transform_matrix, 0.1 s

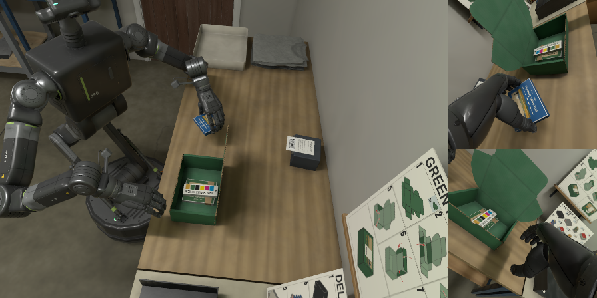R 519 -224 968, 14 10 -98, 81 57 17, 63, tips 15 8 124, 21 85 126, 4 85 125, -13 86 122, -27 88 109. L 421 203 927, 0 1 -100, -92 38 0, 93, tips 14 7 124, 22 -101 125, 4 -101 125, -13 -101 121, -27 -96 106. Base. Camera 937 -470 1822, -33 52 -78, 81 58 4
right matrix: -0.575 0.805 0.144 0.519 0.818 0.567 0.097 -0.224 -0.003 0.174 -0.985 0.968; gripper: 0.063; thumb: 0.015 0.008 0.124; index: 0.021 0.085 0.126; middle: 0.004 0.085 0.125; ring: -0.013 0.086 0.122; little: -0.027 0.088 0.109
left matrix: -0.380 -0.925 0.005 0.421 -0.925 0.380 0.006 0.203 -0.008 -0.002 -1.000 0.927; gripper: 0.093; thumb: 0.014 0.007 0.124; index: 0.022 -0.101 0.125; middle: 0.004 -0.101 0.125; ring: -0.013 -0.101 0.121; little: -0.027 -0.096 0.106
base: 0.000 0.000 0.000

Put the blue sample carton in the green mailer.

right matrix: -0.575 0.805 0.143 0.520 0.818 0.567 0.099 -0.224 -0.001 0.173 -0.985 0.968; index: 0.021 0.086 0.126; middle: 0.004 0.086 0.125; little: -0.027 0.087 0.109
left matrix: -0.556 -0.831 0.004 0.445 -0.831 0.556 -0.003 0.129 0.000 -0.004 -1.000 0.929; gripper: 0.079; thumb: 0.014 -0.039 0.123; index: 0.021 -0.077 0.128; middle: 0.004 -0.085 0.125; ring: -0.012 -0.094 0.122
